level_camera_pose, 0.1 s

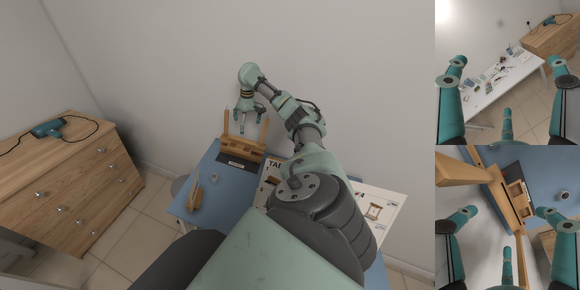R 136 460 652, 6 100 4, -98 7 -19, 108, tips 0 -65 147, 53 31 147, -52 30 147. L -538 125 -397, -76 30 57, 61 4 79, 142, tips 0 82 147, 71 -41 147, -71 -41 147. Base. Head -48 43. Camera 704, 0 68 73, 100 0 0
R534615413506600504402507481108t500500500i500500500m500500500 L365531151424530557561504579142t500500500i500500500m500500500 B500500500 E500500

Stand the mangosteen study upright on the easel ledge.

R534604404509599506405510471092t500506500i491494500m510494500
